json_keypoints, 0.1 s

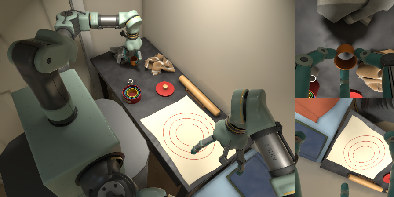R 387 -233 1092, 0 0 -100, 0 100 0, 142, tips 0 -82 147, 71 41 147, -71 41 147. L 470 440 908, 0 0 -100, 79 61 0, 36, tips 0 28 146, 22 -13 146, -22 -13 146. Base. Camera 32 -342 1732, 34 50 -80, 84 -55 2
{"right": {"points": [387.2, -233.4, 1211.7, 386.8, -314.4, 1091.7, 386.9, -152.3, 1091.8], "thumb": [0.0, -81.9, 146.7], "index": [70.7, 40.7, 146.7], "middle": [-70.7, 40.8, 146.7]}, "left": {"points": [470.1, 439.4, 1028.0, 492.2, 456.7, 908.0, 447.8, 422.6, 908.0], "thumb": [0.0, 27.7, 145.7], "index": [21.9, -12.6, 145.7], "middle": [-21.6, -12.6, 145.6]}, "base": [0.0, 0.0, 0.000]}

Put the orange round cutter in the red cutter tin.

{"right": {"points": [387.1, -233.6, 1211.7, 386.8, -314.6, 1091.6, 386.9, -152.5, 1091.7], "thumb": [0.0, -81.8, 146.7], "middle": [-70.7, 40.7, 146.8]}, "left": {"points": [450.5, 409.3, 1040.6, 466.6, 422.1, 920.6, 433.7, 396.8, 920.7], "thumb": [0.0, 21.5, 143.7], "index": [12.9, -7.2, 142.0], "middle": [-12.9, -7.3, 142.0]}}
